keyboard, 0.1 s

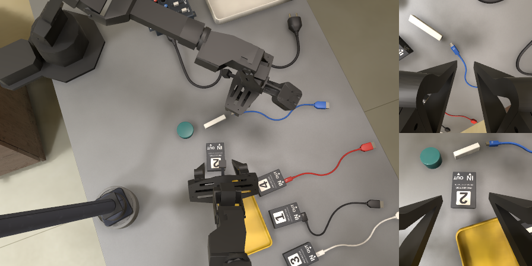R 43 866 145, -6 79 60, 99 -2 11, 66. L 108 831 312, 6 100 4, 50 -6 87, 24. Camera 920, 0 97 25, 100 0 0

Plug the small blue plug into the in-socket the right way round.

L> f5 s1 i1 q4 j1
